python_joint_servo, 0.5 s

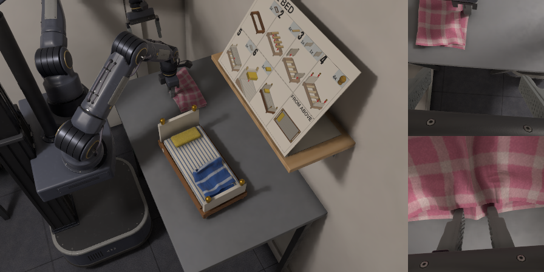R joints -37 66 -8 77 -12 49 43, 480 89 774, 0 0 -100, -1 -100 0, 28. L joints 67 47 80 93 -40 78 -72, 451 282 935, 0 -47 -88, -100 -1 0, 110. Torso joints 460. Base. Camera 138 -1022 2019, 25 54 -81, 91 -40 1
right.servo_j([-0.654, 1.158, -0.142, 1.344, -0.212, 0.851, 0.754])
right.gripper.move(0.028)
left.servo_j([1.169, 0.829, 1.401, 1.626, -0.697, 1.361, -1.262])
left.gripper.move(0.110)
torso.move(0.460)
base.move(0.000, 0.000, 0.000)

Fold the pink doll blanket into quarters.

right.servo_j([-0.654, 1.160, -0.143, 1.350, -0.213, 0.843, 0.755])
right.gripper.move(0.022)
left.servo_j([1.168, 0.828, 1.401, 1.626, -0.697, 1.362, -1.262])
